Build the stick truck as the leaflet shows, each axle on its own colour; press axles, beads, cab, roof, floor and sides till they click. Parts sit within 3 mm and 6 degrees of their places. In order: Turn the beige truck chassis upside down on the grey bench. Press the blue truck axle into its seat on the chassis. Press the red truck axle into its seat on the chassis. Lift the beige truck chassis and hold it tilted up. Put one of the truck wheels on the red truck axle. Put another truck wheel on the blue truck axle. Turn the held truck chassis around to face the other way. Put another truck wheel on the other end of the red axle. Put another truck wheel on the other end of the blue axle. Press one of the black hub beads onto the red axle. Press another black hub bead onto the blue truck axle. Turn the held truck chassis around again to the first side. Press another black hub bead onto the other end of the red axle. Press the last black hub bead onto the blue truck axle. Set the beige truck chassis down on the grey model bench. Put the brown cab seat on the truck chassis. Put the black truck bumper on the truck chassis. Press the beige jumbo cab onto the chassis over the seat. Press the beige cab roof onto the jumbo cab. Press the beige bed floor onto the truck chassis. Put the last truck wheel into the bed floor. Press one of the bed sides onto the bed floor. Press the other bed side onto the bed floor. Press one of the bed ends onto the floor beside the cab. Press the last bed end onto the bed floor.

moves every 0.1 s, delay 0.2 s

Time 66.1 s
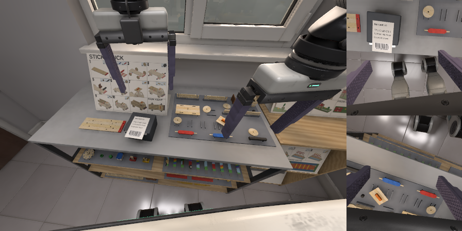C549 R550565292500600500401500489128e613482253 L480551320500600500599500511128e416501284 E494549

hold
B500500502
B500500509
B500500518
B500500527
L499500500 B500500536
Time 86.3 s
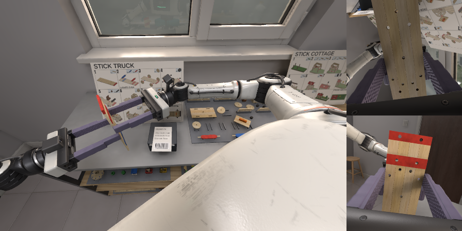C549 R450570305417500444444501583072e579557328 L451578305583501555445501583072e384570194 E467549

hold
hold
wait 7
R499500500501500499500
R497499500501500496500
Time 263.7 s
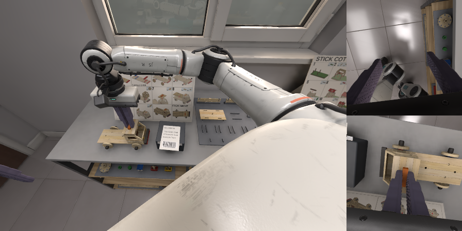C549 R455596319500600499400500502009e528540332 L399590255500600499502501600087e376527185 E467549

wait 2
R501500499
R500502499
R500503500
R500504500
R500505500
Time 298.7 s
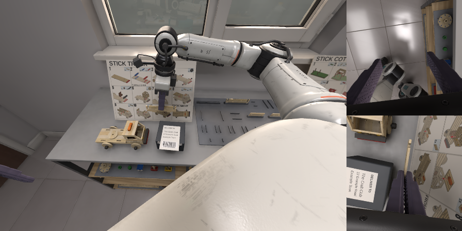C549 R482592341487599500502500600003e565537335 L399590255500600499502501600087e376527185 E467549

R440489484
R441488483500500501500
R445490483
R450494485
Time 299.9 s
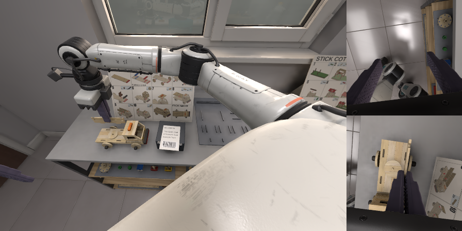C549 R430597326486599500502500600003e514537326 L399590255500600499502501600087e376527185 E467549

R500515500
R500508500
R500503500
R500501500
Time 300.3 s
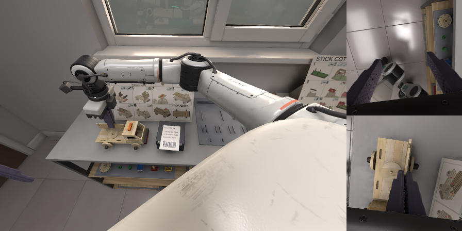C549 R430606326486599500502500600003e514542326 L399590255500600499502501600087e376527185 E467549

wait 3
R501500500
R501500501501499499500
R501501501
R500502500
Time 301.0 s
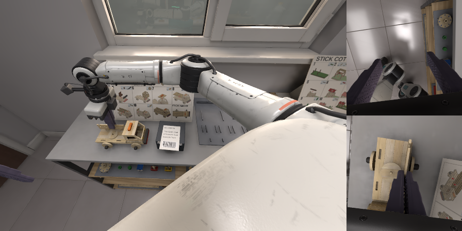C549 R430607326486599500502500600003e515542326 L399590255500600499502501600087e376527185 E467549

R500504500
R500505500
R500505500
R500505500
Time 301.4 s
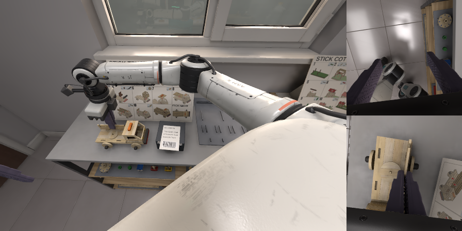C549 R430608326487599501501499600003e514543326 L399590255500600499502501600087e376527185 E467549

R500506500
R500507500
R501509500
R501511500
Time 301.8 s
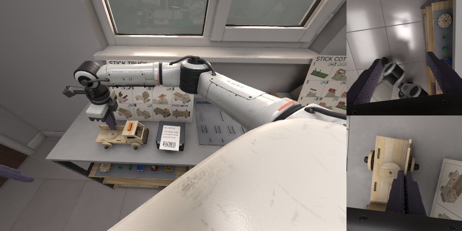C549 R430610326486599501501499600003e514544326 L398590255500600499502501600087e375527185 E467549

R501513500
R502515500
R502517500
R500501501500500500500
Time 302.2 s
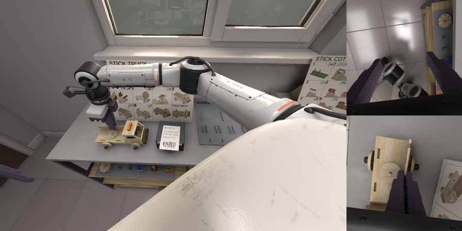C549 R429610327486599501501499600003e514544326 L398590255500600499502501600087e375527185 E467549

R501501500
hold
hold
hold
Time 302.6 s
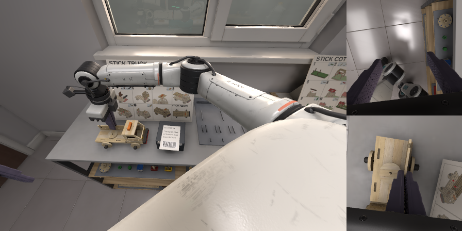C549 R429610326486599501501499600003e514543326 L399590255500600499502501600087e376527185 E467549

hold
R501501499499500499511
R502501499
hold
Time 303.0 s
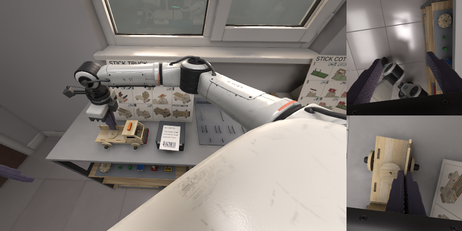C549 R429610326486599501501499600003e514544326 L398590255500600499502501600087e376527185 E467549

hold
hold
hold
R500499500
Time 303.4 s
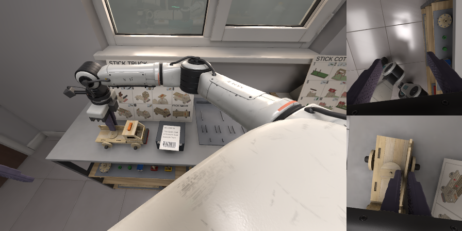C549 R430610326486599500501500600014e514544326 L399590255500600499502501600087e376527185 E467549

R500494500
R500486500
R502477501
R506470502
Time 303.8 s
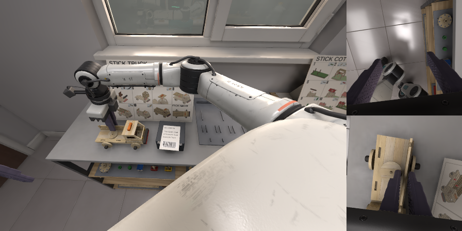C549 R430609326487599500501500600014e514543326 L399590255500600499502501600087e376527185 E467549

R515473505
R527480509500500499500
R540485513
R550485516500500498500
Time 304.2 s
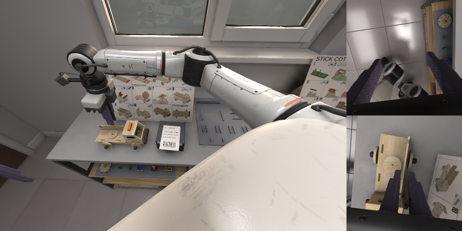C549 R433598327486599501501499600014e518538328 L399590255500600499502501600087e376527185 E467549

R556485518
R557486518499500498500
R558486519
R558485519499501497505
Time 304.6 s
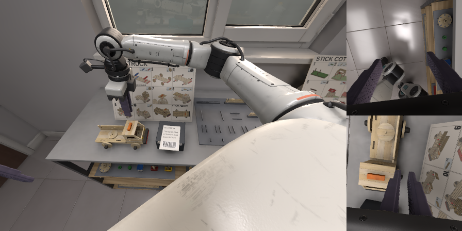C549 R454591334488599501501499600014e536535335 L399590255500600499502501600087e376527185 E467549

R558484519
R558484519499500498500
R559485519499500497500
R558486518
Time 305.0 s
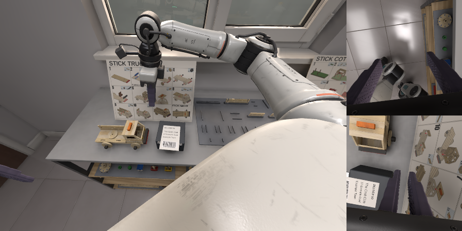C549 R479584343490599501502499600019e559533336 L399590255500600499502501600087e376527185 E467549

R558490518500500498500
R558494519500500498500
R557501519499500497500
R557508519
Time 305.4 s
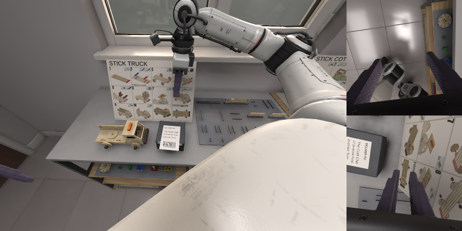C549 R505578351492600501502500600019e580532332 L399590255500600499502501600087e376527185 E467549

R557514519500500498500
R557518518500501498500
R556519518500501498500
R556519519500500498500
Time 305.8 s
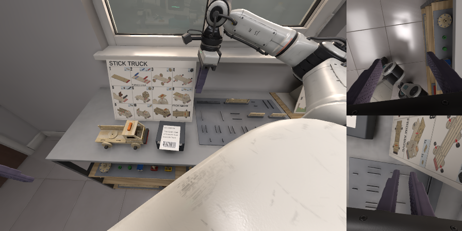C549 R530581360495600500502500600019e596534323 L399590255500600499502501600087e376527185 E467549

R557519519500500498500
R557519518500500498500
R556519518501500498500
R556519518501501498500
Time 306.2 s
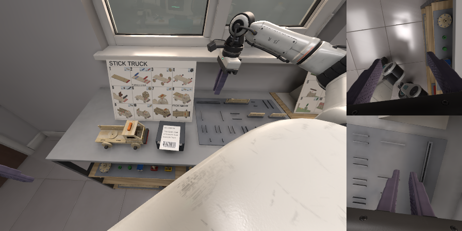C549 R555590368497600499502501600019e607535314 L399590255500600499502501600087e376527185 E467549

R555518518500501498500
R552517517500500498500
R543516514
R533515511501500498500
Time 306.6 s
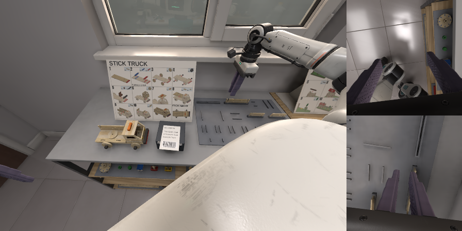C549 R580598376499600499503501600019e612535309 L399590255500600499502501600087e376527185 E467549

R520516507
R509517504
R503513502
R500509500
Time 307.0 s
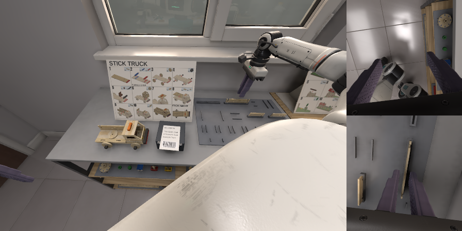C549 R595605381501600499503501600019e612536309 L399590255500600499502501600087e376527185 E467549

hold
R500501500
hold
hold
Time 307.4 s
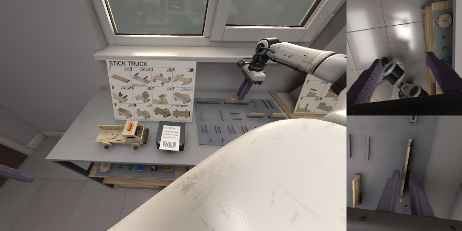C549 R596610382501600500503500600019e612536309 L399590255500600499502501600087e376527185 E467549

hold
R499503500
R499506500
R499511500500500501500
R499515501
R500513501500500501500
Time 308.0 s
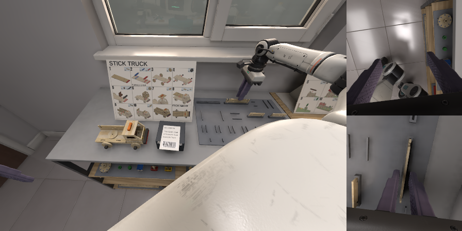C549 R596611382501600500503500600019e612536309 L399590255500600499502501600087e376527185 E467549

R499508500
hold
R500501500
hold
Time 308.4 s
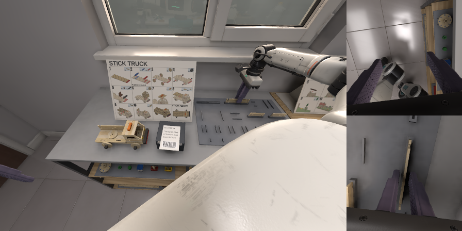C549 R595616382500600500503500600019e612537310 L399590255500600499502501600087e376527185 E467549

R500500500500500500481
hold
hold
hold
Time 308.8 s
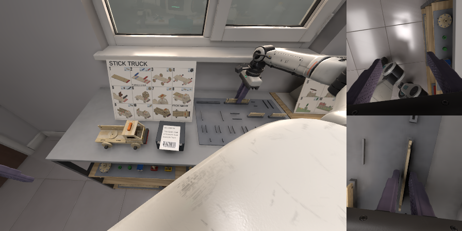C549 R595616382500600500503500600019e612537309 L399590255500600499502501600087e376527185 E467549

hold
hold
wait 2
R500497500
R500494500
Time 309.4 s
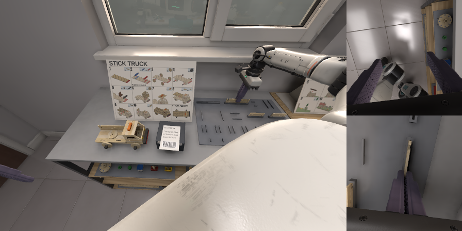C549 R595616382500600500503500600003e612537309 L399590255500600499502501600087e376527185 E467549

R500489500
R499485499
R493483495
R485483491
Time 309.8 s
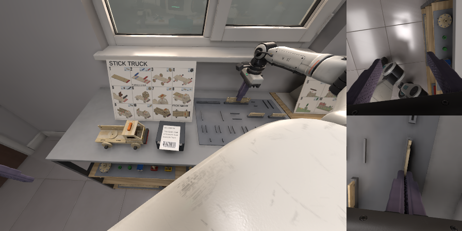C549 R595613382500600500503500600003e612537309 L399590255500600499502501600087e376527185 E467549

R474484484
R463487477
R455488472
R449488469
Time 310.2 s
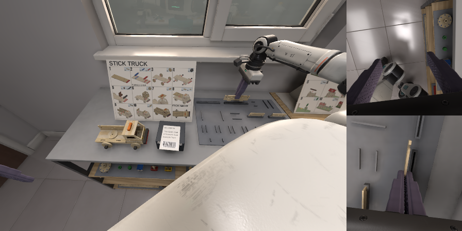C549 R586606376500600500503500600003e614535307 L399590255500600499502501600087e376527185 E467549

R447488468
R447488468
R447488468
R446488467
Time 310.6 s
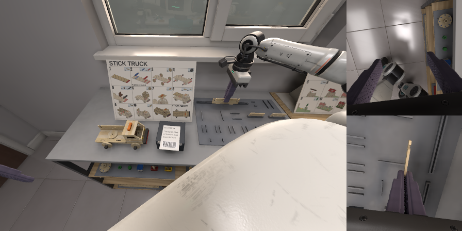C549 R565600363500600501503499600003e615535306 L399590255500600499502501600087e376527185 E467549

R446488467
R447488468e478503524
R447489468
R447489468
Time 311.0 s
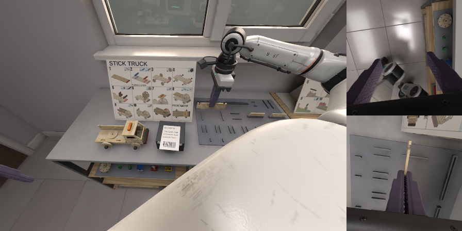C549 R541595348500600500503500600003e609537312 L399590255500600499502501600087e376527185 E467549

R447489469
R446489472e452501529
R444492476500499500500e448499527
R443493480
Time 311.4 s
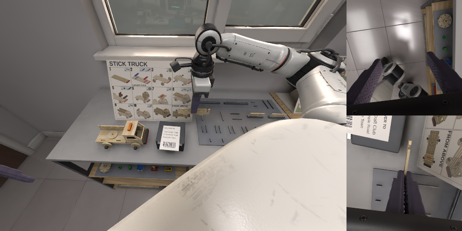C549 R518590334500600500503500600003e594539325 L399590255500600499502501600087e376527185 E467549

R441495484e441493518
R439496487e442487513
R438496488
R439497488
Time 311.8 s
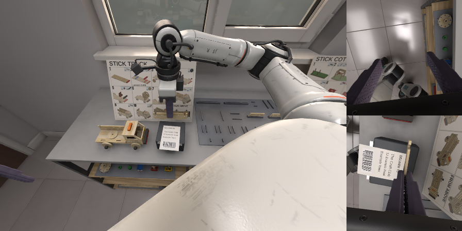C549 R492587326501600500502500600003e568537335 L399590255500600499502501600087e376527185 E467549

R439497488
R438497489
R438497489
R439497489
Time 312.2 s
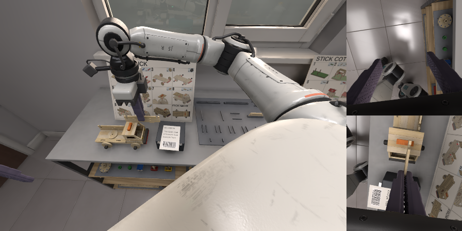C549 R465585320501600500502500600003e540533335 L399590255500600499502501600087e376527185 E467549

R443498490
R448502491
R460509493
R472515496
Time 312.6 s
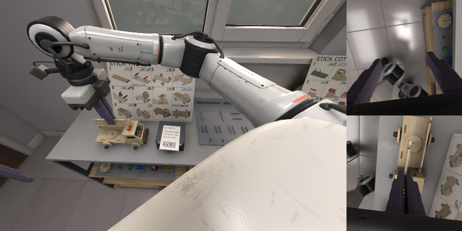C549 R440585314502600500502500600003e515531326 L399590255500600499502501600087e376527185 E467549

R485522500500499502500
R495527501
R499529501
R500528500
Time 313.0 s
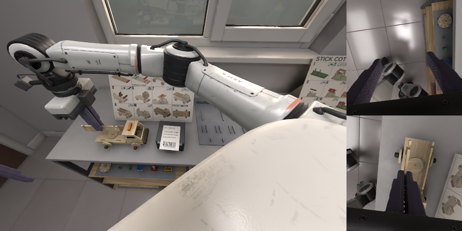C549 R429592312500600500501500600003e503532319 L399590255500600499502501600087e376527185 E467549

R500525500
R500521501
R501515501
R500509500
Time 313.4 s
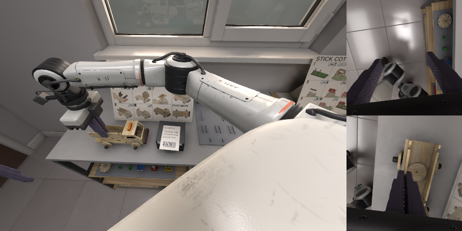C549 R429604312500600500501500600003e504539319 L399590255500600499502501600087e376527185 E467549

hold
hold
hold
hold
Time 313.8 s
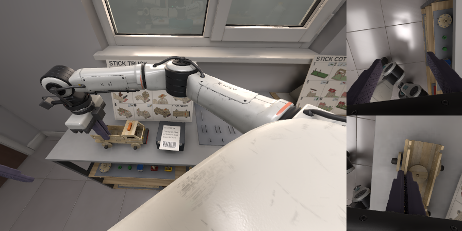C549 R429607312500600500501500600003e504541319 L399590255500600499502501600087e376527185 E467549

R500500501501501500500
R500501501
R500502500
R500503500
R500504500
R500505500
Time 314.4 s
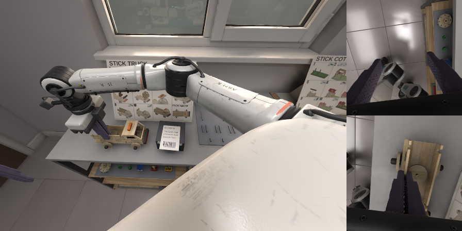C549 R429608313500600501502499600003e504541319 L399590255500600499502501600087e376527185 E467549

R500506500
R500506500
R500506500
R500508500
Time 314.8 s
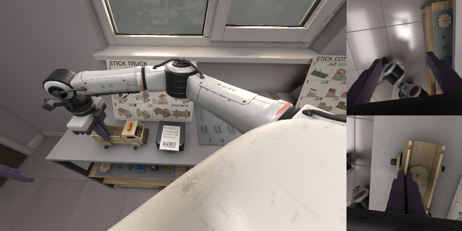C549 R429610313500600501502499600003e504542319 L399590255500600499502501600087e376527185 E467549

R501510500
R501512500
R501514500
R499501501
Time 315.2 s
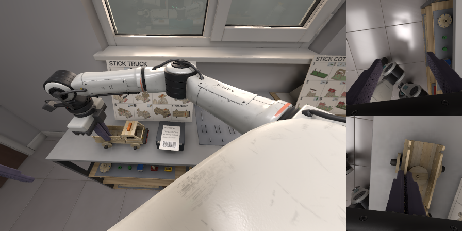C549 R429610313500600501502499600003e504542319 L398590255500600499502501600087e375527185 E467549

R501501501
hold
hold
R500501500
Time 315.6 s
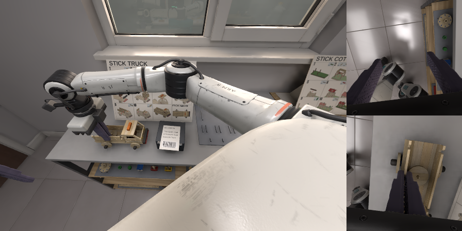C549 R429610313499600500502500600003e504542319 L399590255500600499502501600087e376527185 E467549

hold
hold
R501501500500500500511
hold
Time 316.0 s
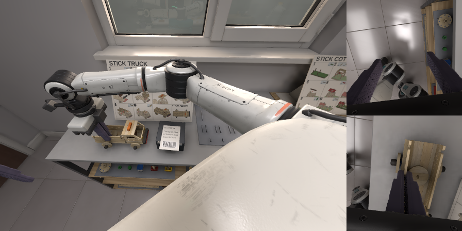C549 R429610313499600501502499600003e504542319 L398590255500600499502501600087e376527185 E467549

hold
hold
hold
hold
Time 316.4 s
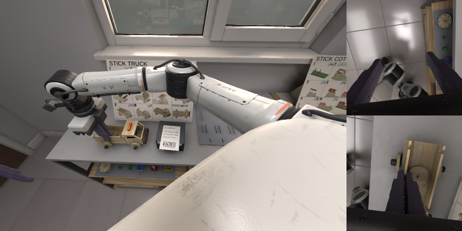C549 R429610313499600501502499600004e505542319 L398590255500600499502501600087e376527185 E467549

hold
R500495500
R500488500
R500475500
R501463500
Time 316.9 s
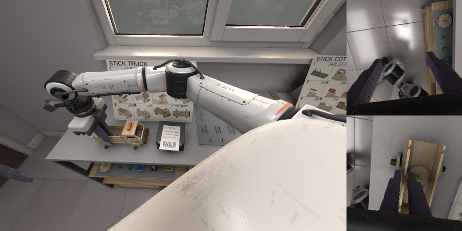C549 R429610312499600501502499600014e505542319 L399590255500600499502501600087e376527185 E467549

R506459501500501499500
R514463503500503499500
R527474506499507500500
R539487509499510500500
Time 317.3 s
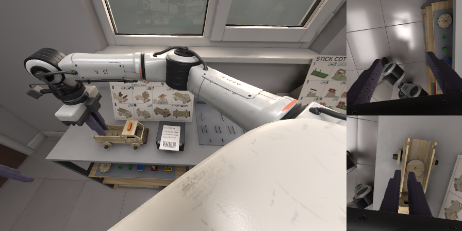C549 R430595313500600501503499600014e505535320 L399590255500600499502501600087e376527185 E467549

R550498511500512500500
R558505512500514499500
R561507513499515499500
R561507513499515499540
